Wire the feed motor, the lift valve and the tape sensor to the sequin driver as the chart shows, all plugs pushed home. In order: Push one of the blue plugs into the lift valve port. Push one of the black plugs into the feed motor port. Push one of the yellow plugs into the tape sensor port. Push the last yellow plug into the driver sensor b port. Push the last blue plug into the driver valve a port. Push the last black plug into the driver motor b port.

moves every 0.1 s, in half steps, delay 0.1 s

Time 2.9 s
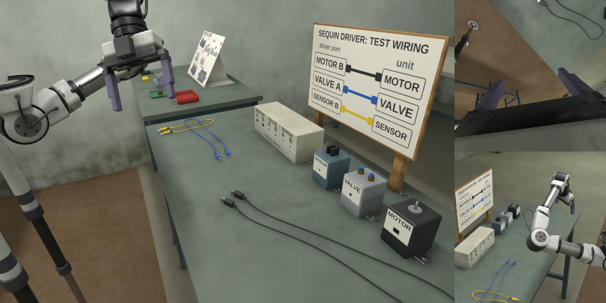C529 R453550391514589456597480490110e419543491

hold
B502498500
B508492500
B516483500
B525474500
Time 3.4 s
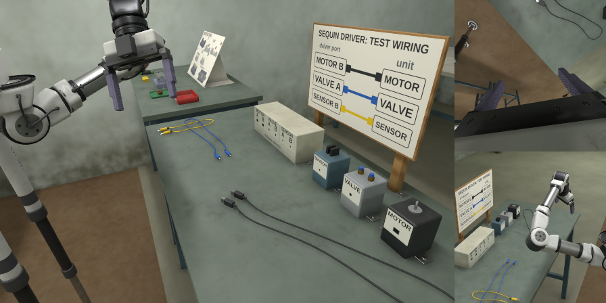C529 R455549390514589456597480490110e421543490

B531467499
B536462499
B538460499
B538460500
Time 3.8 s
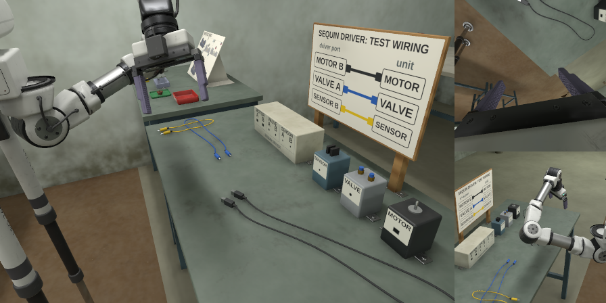C529 R473550383514589456597480490110e437543484

B536462500
B532466500
B527472499
B520480499
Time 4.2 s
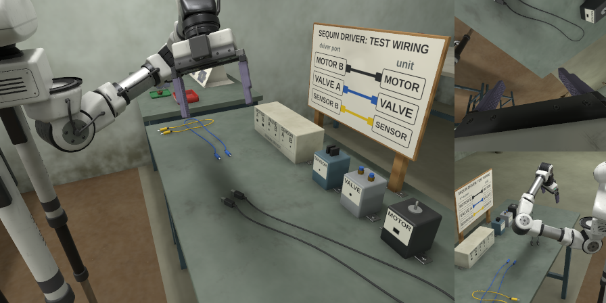C529 R494550375513589456597480490110e460543475

B511489500
hold
hold
hold
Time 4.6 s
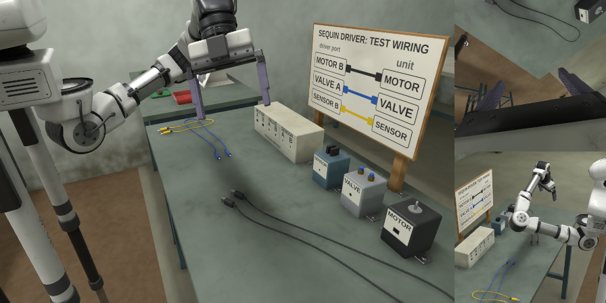C529 R498550374514589456597480490110e464543473

hold
hold
hold
E500501
E503516
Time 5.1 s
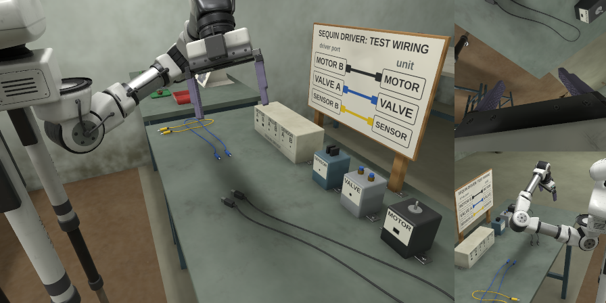C529 R498550374514589456597480490110e464543474

E507544
E512574
E515590
E514584
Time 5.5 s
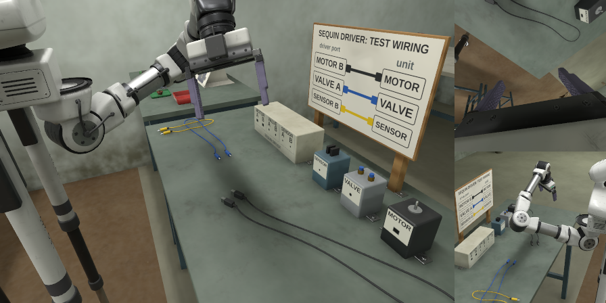C529 R498550374514589456597480490110e464543474

E509558
hold
hold
hold
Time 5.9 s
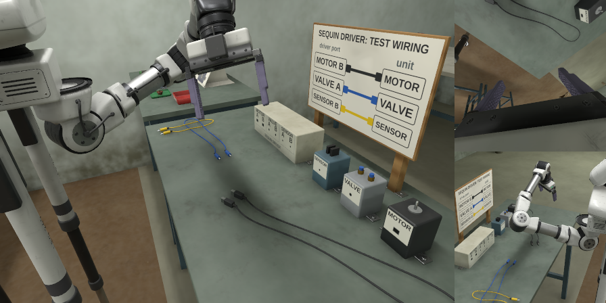C529 R498550374514589456597480490110e464543474

hold
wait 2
R500508515498486506500
R499518533498468514500
R497528553500448523500
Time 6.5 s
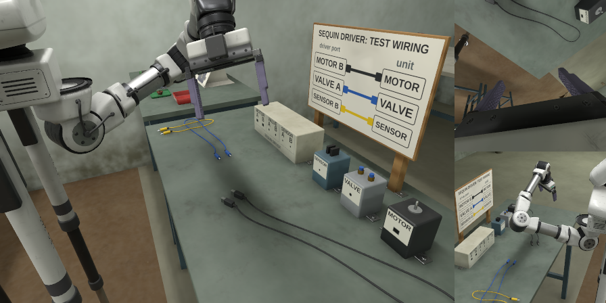C529 R498550374514589456598481493110e463543474

R496534563501436525500
R497538570504430524500
R498538572507428521500
R498538572510426517500
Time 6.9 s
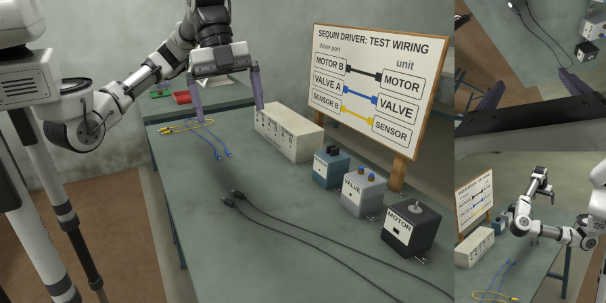C529 R497557386517591462594497533110e452542483

R498538572508426515489
R498538572507426510500
R500538573507426506479e439474518
R498538572505424505500e458500517
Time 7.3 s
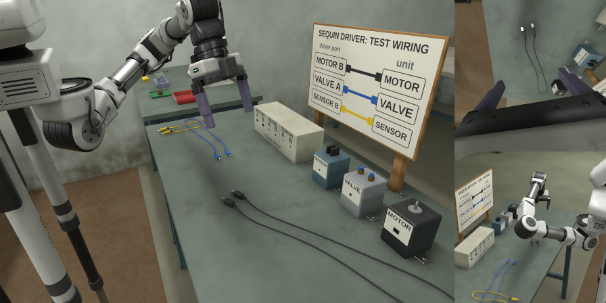C529 R497565401522595478565503576110e438535488

R498536572501424504471e459510519
R498538572497424503500e449502519
R498536572493424502489e439492516
R497538570489426503500e436500519
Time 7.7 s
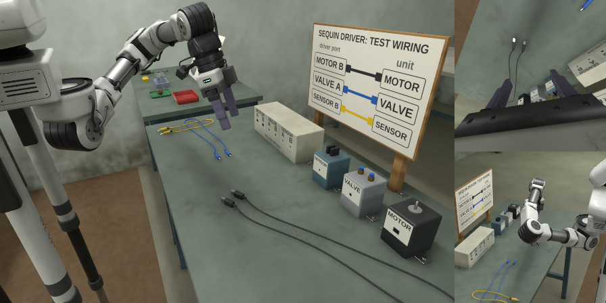C529 R496573416527596492517504598078e428535492

R497538568482426503489
R496538565478428504500
R494536565475430507490
R494536563470432510500
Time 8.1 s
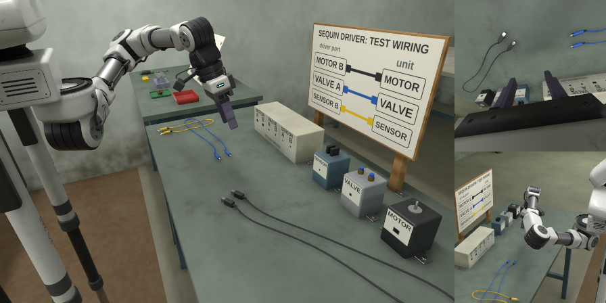C529 R495580429528596495465515593057e416537496

R495536561468432512489
R495536561469434514500
R494534559468434518500
R494534559467434520500
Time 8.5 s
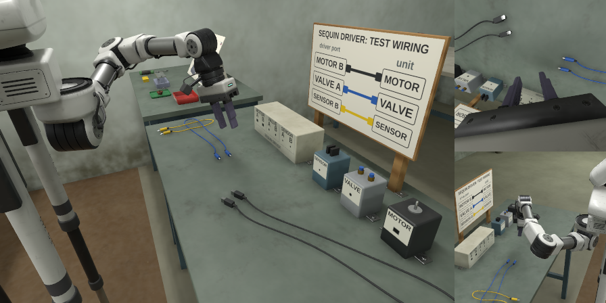C529 R494588442524596487426527561036e404542498

R494536559469434522500
R494538557471436523500e474526505
R495538555472436525497
R495544555476434524497
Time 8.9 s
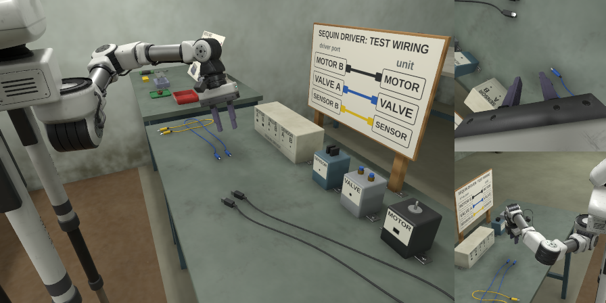C529 R493595454519595475404523515036e397547500

R495548555480434526500
R494552548486440521500
R496552543491452516500
R498542529495472509500
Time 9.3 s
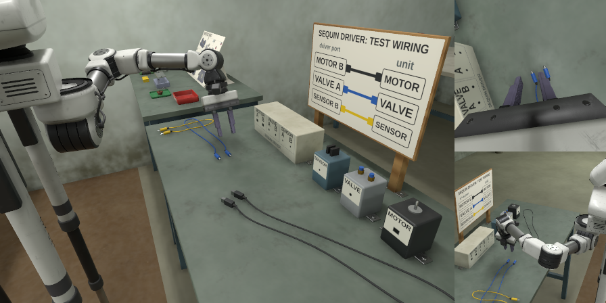C529 R492604464515593468405505468033e394549500

R499528516499490504500
R500512508
hold
R500500500
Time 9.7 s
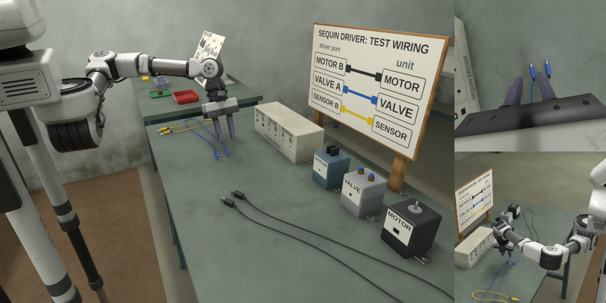C529 R492611468515593468410500456033e393551500

hold
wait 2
R500514492500500500494
R501530484500502500500
R501540482500504500500
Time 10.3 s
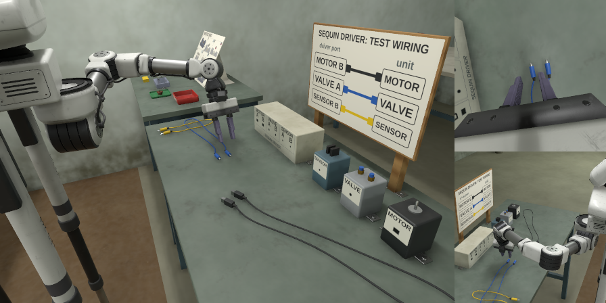C529 R492612468515594468410500457033e393551500

R502538486500504500500
R500524492
hold
hold
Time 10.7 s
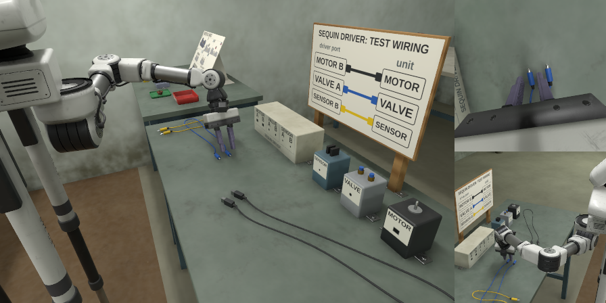C529 R492619465515594468409500459027e395554501

R499500502
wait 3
R500502500
R500508500
R500512500
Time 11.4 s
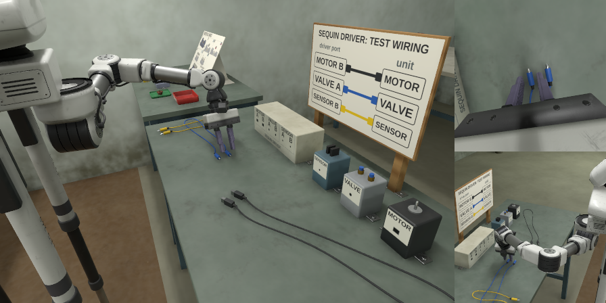C529 R492619465515594468409500459027e395554501

R500512500
R500510500
R500508500
R500506500
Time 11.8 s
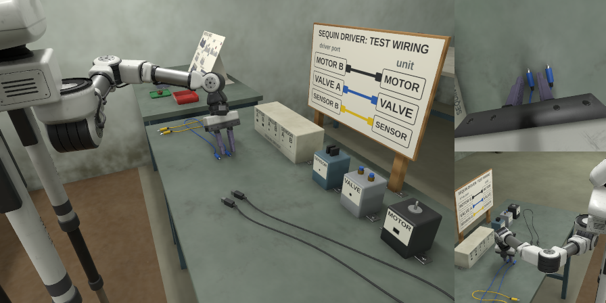C529 R492621465515594468409500459027e395555501

R500506500e499510502
R500506500
R500506500
R500500500
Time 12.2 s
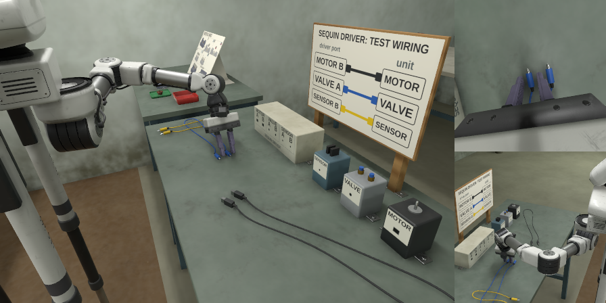C529 R492622465515593468409500459027e395556501

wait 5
R500500500500500500473
hold
hold
hold
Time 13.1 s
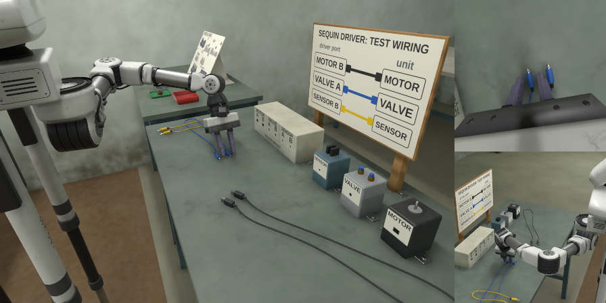C529 R492622465515594468409500459027e395556501

hold
hold
hold
hold
R501476496501506498500
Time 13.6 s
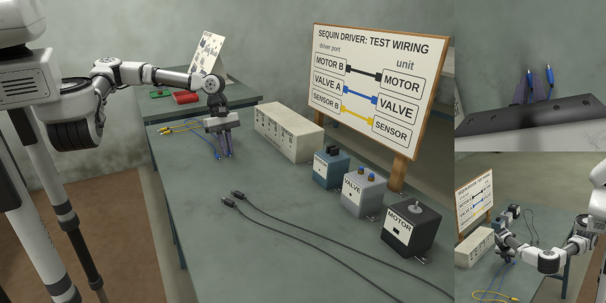C529 R492622465515594468409500459011e395556501

R507450490504516495500
R514434479513542485500
R520438466520568474500
R527450456525582470500
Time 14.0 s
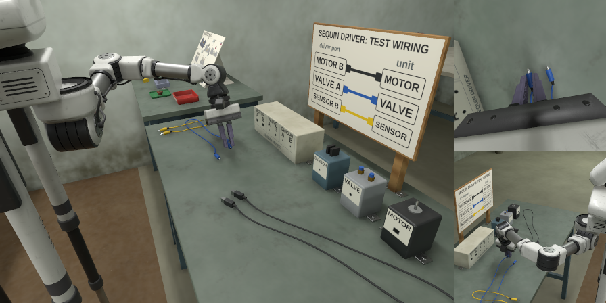C529 R494611461516594471402512485011e397552501

R532462447527584470500
R536476440529584471500
R537486436531584473500
R538494434532586476500e566502496
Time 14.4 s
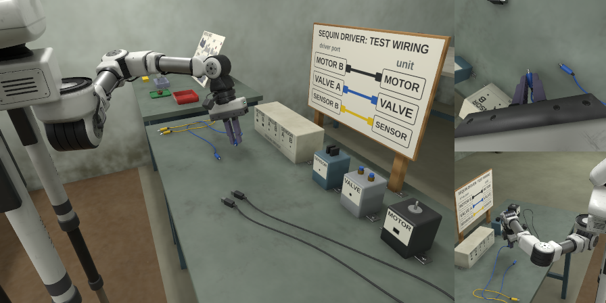C529 R500606451520596479412527539011e404551501

R538498434534586476500
R540500434533584478500
R540498434535584481500
R538498434536586483500
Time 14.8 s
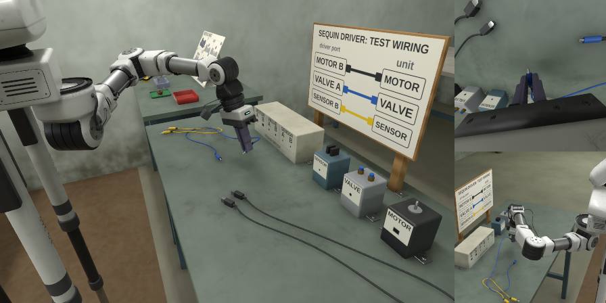C529 R509605436526596490462520590011e422549498

R538498434537586486500
R538498434538584490500
R538500434538584492500
R536498431537586494500
